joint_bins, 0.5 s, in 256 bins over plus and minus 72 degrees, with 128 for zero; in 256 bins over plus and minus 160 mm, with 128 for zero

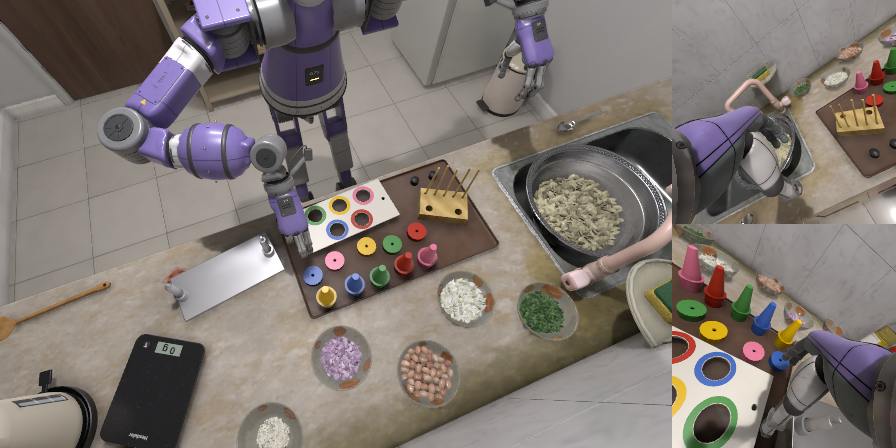R joints 85 60 -82 129 38 -77 75, 443 -174 86, 0 0 -100, 100 -2 0, 91, tips 14 -7 125, 24 100 125, 6 100 125, -10 40 66. L joints 84 113 -52 131 -89 63 -151, 333 401 267, 0 0 -100, -100 -7 0, 60, tips 15 -9 124, 24 -85 126, 6 -85 125, -10 -40 66. Torso joints 493. Base. Camera 806 -199 855, -42 13 -90, 34 94 -2

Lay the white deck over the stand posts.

125 95 124 122 119 112 137 242 128 128 128 128 128 128 128 128 128 128 128 128 128 128 128 128 128 128 128 161 128 128 128 128 128 128 128 128 128 128 128 128 129 128 128 128
